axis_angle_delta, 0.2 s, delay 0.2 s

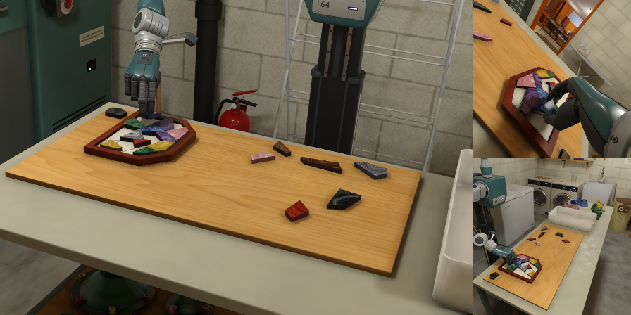R 466 -320 60, 22 10 -97, 91 33 24, 25, tips 15 27 124, 24 66 125, 6 67 125, -10 42 60, -21 40 55. Base. Camera 1771 382 656, -85 -31 -43, -37 93 7

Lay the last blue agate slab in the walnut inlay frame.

position: 0.2 0.0 -0.9; rotation: 0.13 -0.69 0.71 0.4; gripper: 1.0; thumb: 0.0 0.4 -0.1; index: -0.1 -0.2 0.0; middle: 0.0 -0.2 -0.1; ring: 0.0 0.0 0.0; little: 0.0 0.0 0.0
base: 0.0 0.0 0.0
